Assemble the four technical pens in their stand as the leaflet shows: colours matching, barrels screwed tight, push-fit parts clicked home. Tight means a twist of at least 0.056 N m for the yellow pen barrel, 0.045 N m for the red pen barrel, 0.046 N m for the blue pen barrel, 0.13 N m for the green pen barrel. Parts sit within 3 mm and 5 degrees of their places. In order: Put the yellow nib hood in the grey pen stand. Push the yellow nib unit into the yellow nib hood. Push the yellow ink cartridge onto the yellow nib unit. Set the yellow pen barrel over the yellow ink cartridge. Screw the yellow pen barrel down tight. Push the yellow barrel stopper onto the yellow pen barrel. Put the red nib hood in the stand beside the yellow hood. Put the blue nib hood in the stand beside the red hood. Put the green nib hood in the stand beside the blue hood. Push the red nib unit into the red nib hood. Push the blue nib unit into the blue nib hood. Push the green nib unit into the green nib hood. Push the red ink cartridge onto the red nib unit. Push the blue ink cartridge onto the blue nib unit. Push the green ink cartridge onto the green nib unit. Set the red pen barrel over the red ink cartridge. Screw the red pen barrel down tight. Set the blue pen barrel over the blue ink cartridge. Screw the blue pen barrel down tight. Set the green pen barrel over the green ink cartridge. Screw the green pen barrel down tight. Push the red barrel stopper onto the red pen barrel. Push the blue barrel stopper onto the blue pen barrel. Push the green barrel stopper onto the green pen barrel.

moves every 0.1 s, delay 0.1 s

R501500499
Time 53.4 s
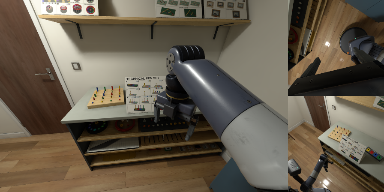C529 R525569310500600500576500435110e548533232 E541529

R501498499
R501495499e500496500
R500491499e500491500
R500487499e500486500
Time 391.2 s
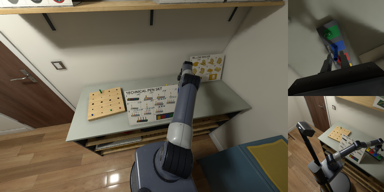C549 R589668425500600500497500400030e562587347 E491549

hold
hold
R500489499
R500479499
R499474499
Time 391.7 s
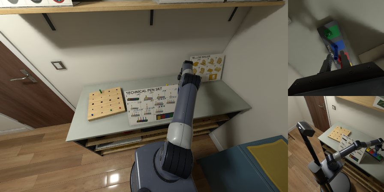C549 R589665425500600500497500400030e562586347 E491549

R496474499500499500500
R487475499500497499500
R477477500500494498500
R467483500500490497500
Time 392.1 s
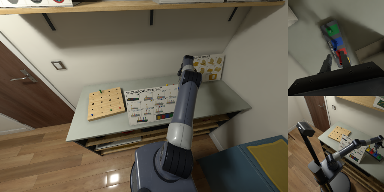C549 R585654425501600501500501400030e560581345 E491549

R459489500500488496500
R454494500500487496500
R451497500500486496500
R450499501501486496500
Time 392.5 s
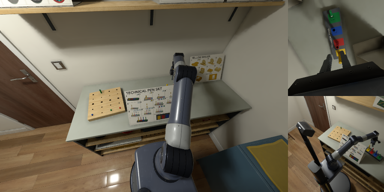C549 R569650425506600501516500401030e550572343 E491549

R450499501501486496500
R450499501501485496500
R450499502502485496500
R450500501502486496500
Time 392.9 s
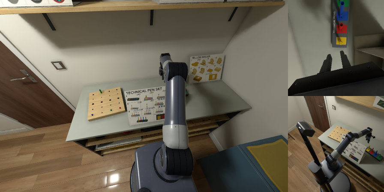C549 R544650426513599505541500409030e537567342 E491549

R453501501502487497500
R457504501502488497500
R464507501502489498500
R476509501501493499500
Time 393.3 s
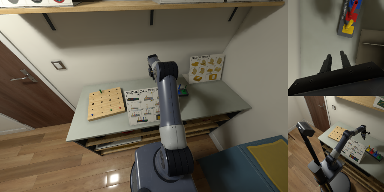C549 R526651427516598511556500417030e526565341 E491549

R489509500501497499500
R497506499
hold
hold
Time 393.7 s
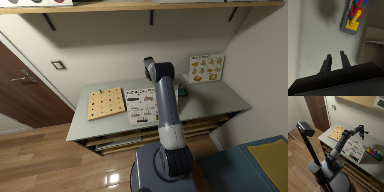C549 R519655427517598513561500421030e522567341 E491549

hold
R500499499
B500503500
B500512500
B499526500
R498499499500499500500 B499539500
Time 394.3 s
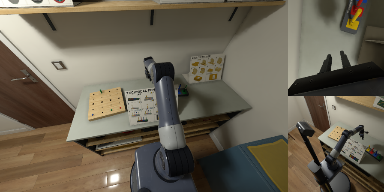C549 R519655427517598513561500421030e521567341 E491549

B499548500
B499555501
B498560501
B498562500
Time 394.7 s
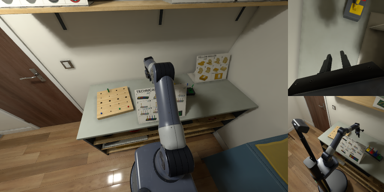C549 R519655427516598513562500422030e522567341 E491549

B498559500
B499554501
B499546501
B499536500
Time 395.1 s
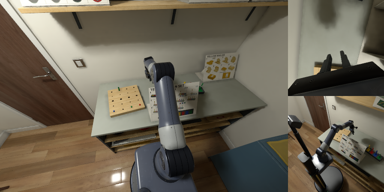C549 R519655427517598513562500421030e520567341 E491549

B499524500
B500510500
hold
hold
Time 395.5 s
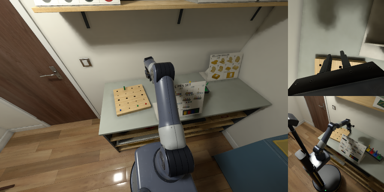C549 R520655427517598513562500421030e523567341 E491549

hold
hold
hold
hold
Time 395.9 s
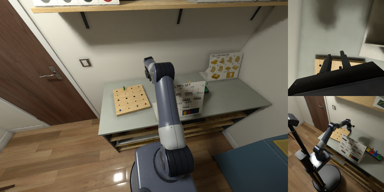C549 R519655427516598513562500421030e522567341 E491549

R493492500500497500500
R483487500501493499500
R471491501501488499500
R462498501501484499500
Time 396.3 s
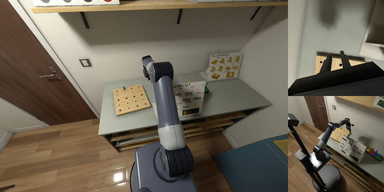C549 R514652427516598515568500426030e521566340 E491549

R458504502501482499500
R457507502502481499500
R457509502502482499500
R457508502502482499500
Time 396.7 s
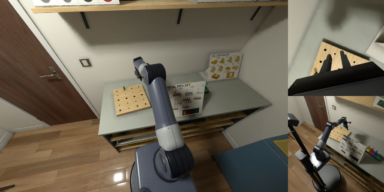C549 R495654428513597521585500448030e513568339 E491549

R457509501501481500500
R457508501502482500500
R457508502502482500500
R457509502502482500500
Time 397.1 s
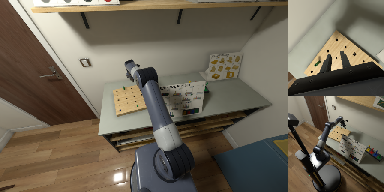C549 R475658429508596526596500473030e504573340 E491549

R457511501502482500500
R456511501502482500500
R459514501502483500500
R466518501502485501500
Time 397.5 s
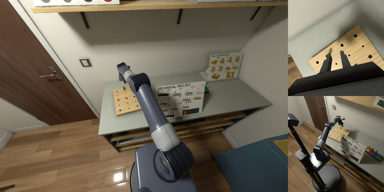C549 R456663430500595530600499501030e496582340 E491549

R478517501501490501500
R489513500501495500500
R497506499
hold
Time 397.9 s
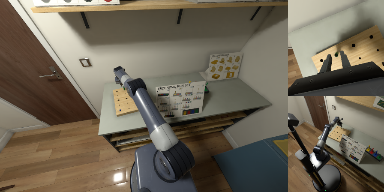C549 R447671430496595531599499514030e491591341 E491549

R502499500500500501500
hold
hold
hold
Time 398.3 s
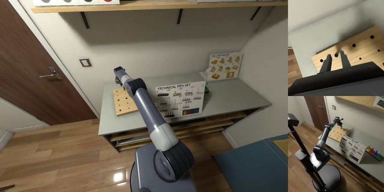C549 R447671430496595531599500514030e491591341 E491549

hold
hold
R502498499
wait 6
R500506499
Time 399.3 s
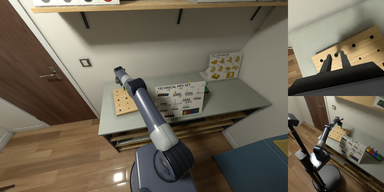C549 R447670430496595531599500514030e491591341 E491549

R500514499
R500517500
R501515500
R501512499
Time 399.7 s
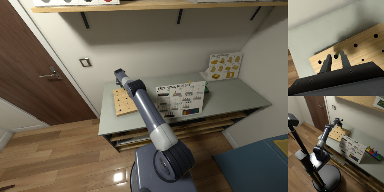C549 R447677430496595531599500514030e491594342 E491549

R501509499
R501505499
hold
hold
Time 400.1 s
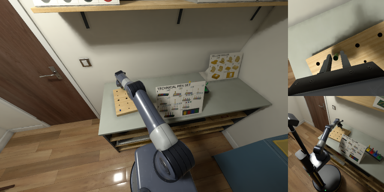C549 R447680430496595531599500514030e490597342 E491549

R501498499500500500470
hold
hold
hold
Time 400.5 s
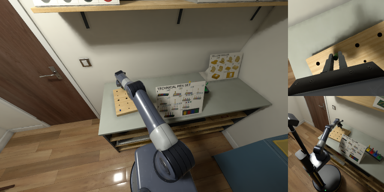C549 R447680430496595531599500514014e490597342 E491549

hold
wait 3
R501489500
R502479500
R507474499
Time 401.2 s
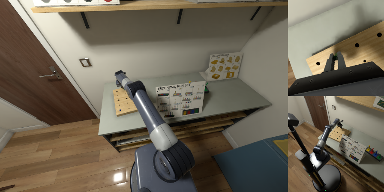C549 R447679430496595531599500514013e490596342 E491549

R514474498
R526479497
R538484497
R547488497500501500500
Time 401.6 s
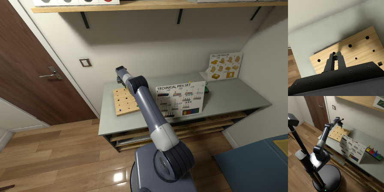C549 R453668430496595531599500514013e494585341 E491549

R550491496
R553493496499501500500
R554494496
R554494496500501500500
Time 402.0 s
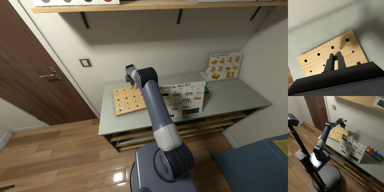C549 R474664429496595531599500513013e505572340 E491549

R554493496
R554493497500501499500
R553494497
R550495497
